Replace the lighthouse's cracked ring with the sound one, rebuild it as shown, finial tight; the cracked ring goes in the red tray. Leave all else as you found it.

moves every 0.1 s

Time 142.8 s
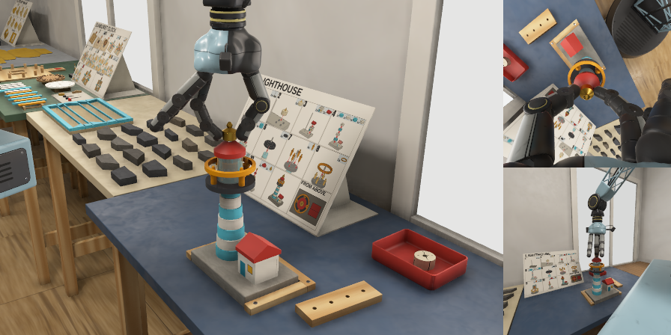C521 R489571483500600500400500506022t500476677i530625657m500521678r470621660e435430410

Rt500504499m500498499
R500500500500507500500t500512496i500496504m500486495r500502499
R500500500500526500500t500520493i500493506m500475489r500498502
R500500501500545500500t500522490i500493506m500469485r500494505
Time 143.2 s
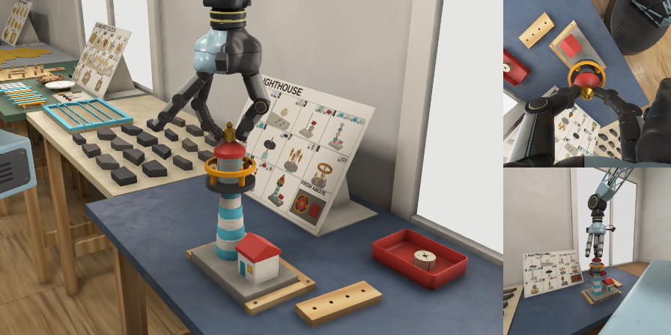C521 R490571483500600500402500520018t500478676i530622660m500520678r470621660e433429413

R499500501500553500500t500521491i500492506r500492506e486486527
R500499500500553500500t500521491i500492506m500469485r500492506
R500499500500552501500i500492506r500493505
R500499501500551501500i500492505r500492505
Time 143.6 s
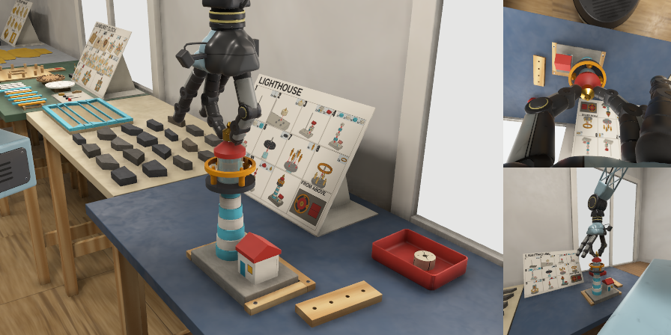C521 R489571483500600500442500582017t500479676i530612667m500520678r470612668e428424424

R501499500499550500500i500492505
R501499500499550500500i500493504r500495503
R501499500499550500500i500492504r500494503e492496516
R501499499500549500500
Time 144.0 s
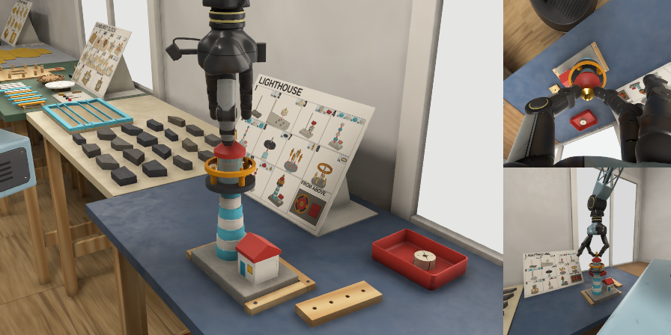C521 R489571483500600500510500600017t500479676i530603673m500520678r470604672e424421432

R502500499500548500500i500494503r500496502
R501500499500548500500i500494502r500495502
R501500498499548500500
R501499498499548501500
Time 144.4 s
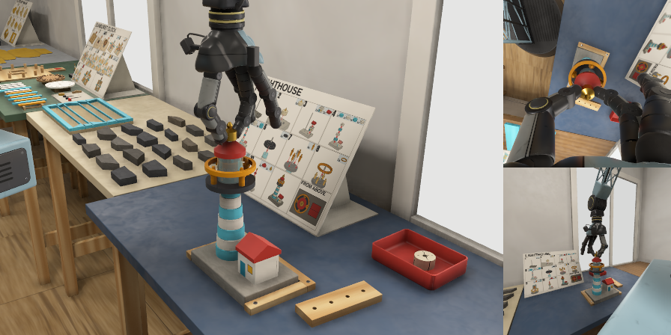C521 R489571483500600500571499571017t500479676i530595676m500520678r470597675e421420438

R501500498499548501500r500497501e497498509
R501500498500548501500
R500500497500548500500
R500500498499548500500
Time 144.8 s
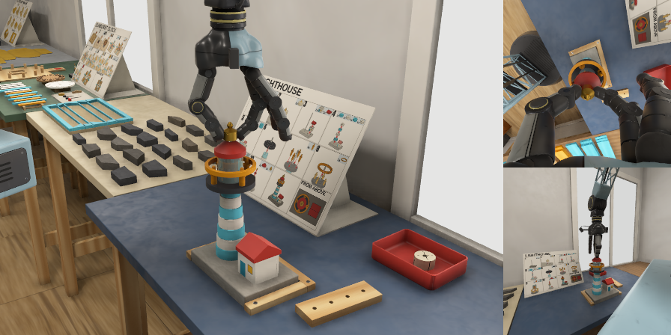C521 R489571484500600501599500510017t500479676i530594676m500520677r470595676e419419443

R500500498499548501500
R500500497500547501500
R500500497500546501500
R499500497500546501500e498499505
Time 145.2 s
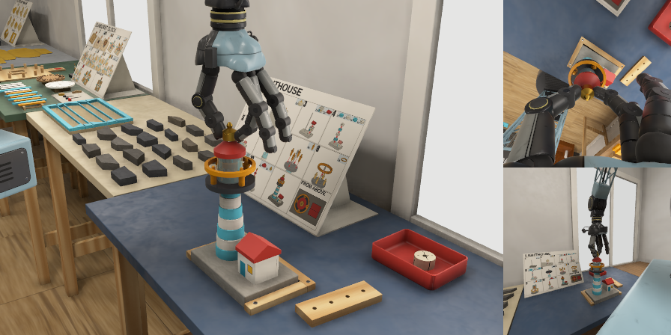C521 R490571483500600500584500446017t500479676i530594676m500520677r470594676e418418447

R499500498500546501500
R500500497500546500500
R499500498499546500500
R499500498499546501500
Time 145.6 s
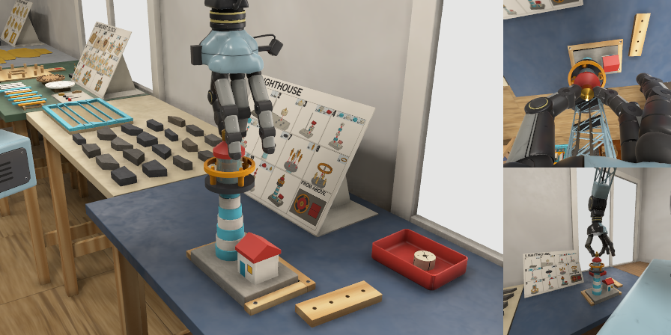C521 R490571483501600500533500406017t500479676i530594676m500519677r470594676e416418450

R499500498500546501500
R499500499500546501500e498500504
R499500499500546500500
R499500499500546500500
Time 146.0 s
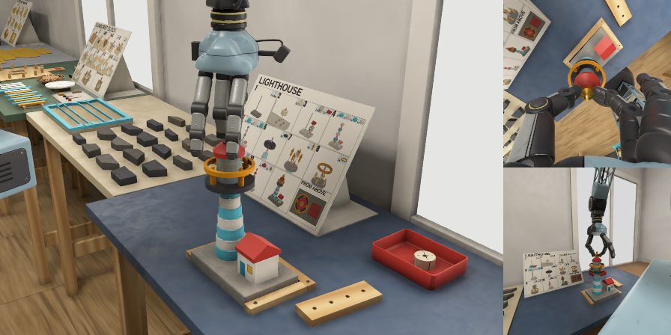C521 R490571483500600500469500405017t500478676i530594676m500519677r470594676e416418453

R498500500500542500500t500514495m500479492
R498500499500531501500t500503499m500495499
R498500500500518501500t500499500m500501500
R499500500500508500500
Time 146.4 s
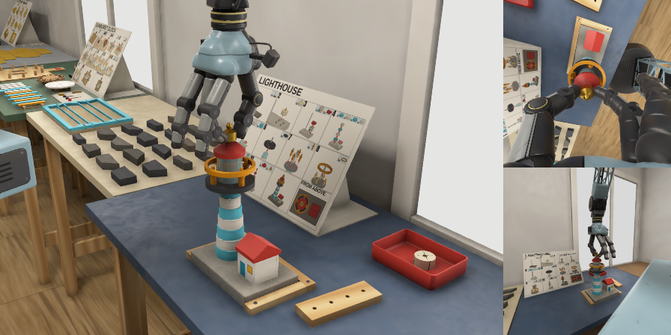C521 R490571483500600500430500429020t500477676i530594676m500520678r470594676e415418455

R499500500500497500500
R499500500500478500500t500500499m500500499
R499500500500462500500t500496500i500504498m500503500r500504498
R500500500500455500500t500494499i500513493m500507500r500514493
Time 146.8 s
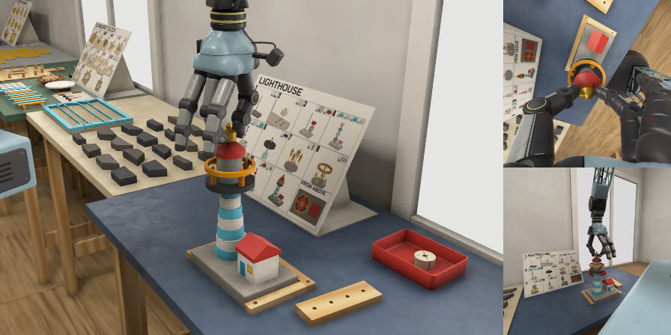C521 R489571483500600500450500414024t500475676i530595675m500522677r470595676e415418454

R500500500500454500500t500494499i500522488r500517491e504500490
R500500499500454500500t500497500m500503501r500516490
R500500499500454500500t500499500i500512492r500515489
R499500500501454500500t500501500i500510492m500499500r500512491
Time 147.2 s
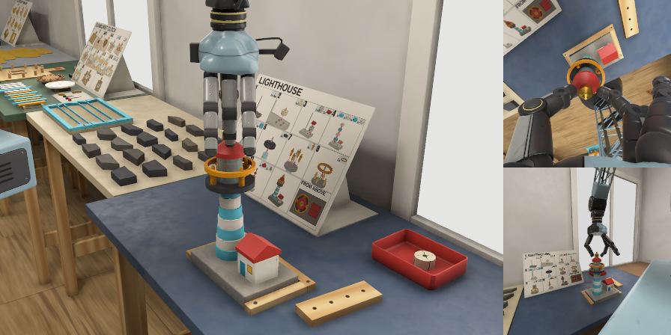C521 R489571483500600500513500401034t500470676i530616664m500528678r470615664e416418451

R500500501501454500500t500501500r500508494
R500500500500455500500r500505496
R500500500500455499500i500502498e504500490
R499500500500454500500
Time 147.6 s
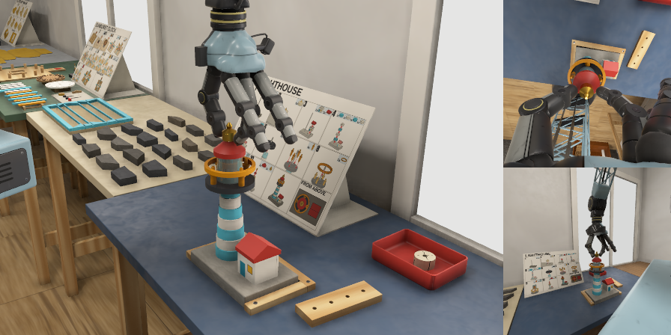C521 R489571483500600500570500429033t500471676i530624658m500527678r470624658e418419448

R500500499500453500500i500501499
R501500500501452500500
R500500501501452500500
R500499500500453500500
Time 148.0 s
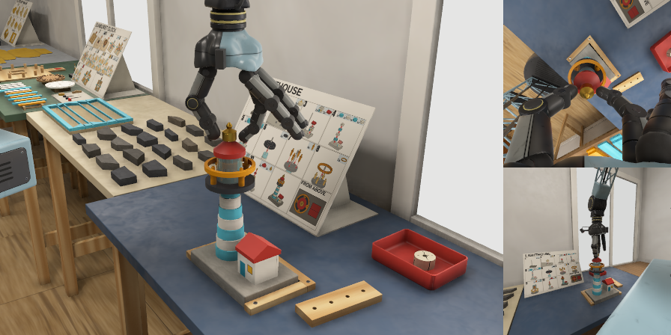C521 R489571483500600500599500489033t500471676i530624657m500527678r470624657e419419444

R500500500500453500500
R500500500500453500500e505502487
R499500499500452500500
R500500499500452500500
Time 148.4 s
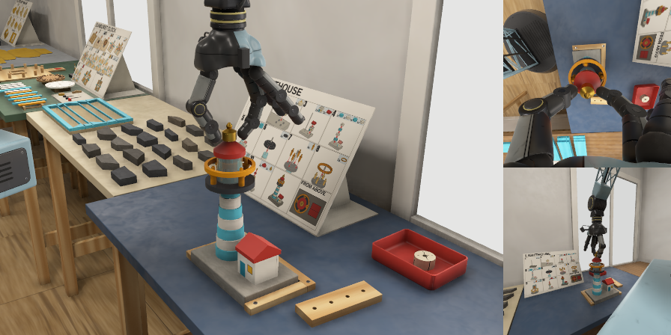C521 R489571483500600500584500554033t500471676i530624657m500527678r470624657e421420439

R500500500501452500500
R500500500501452500500
R500499500500451500500e506503484
R500500501500450499500
